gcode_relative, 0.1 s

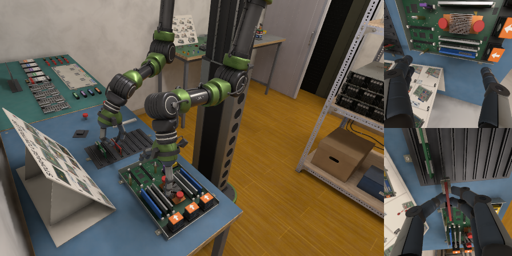R 527 -36 96, -2 5 -100, -99 10 2, 2, tips 0 -10 145, 12 12 147, -12 7 146. L 546 254 154, 11 -27 -96, 13 96 -25, 126, tips 0 75 145, 12 -74 147, -12 -74 146. Base. Camera 872 681 702, -62 -55 -57, -70 71 7

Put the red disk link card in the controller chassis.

T1 G91 G1 X1.3 Y22.8 Z1.0 A0.8 B0.4 C-0.1 S0.0
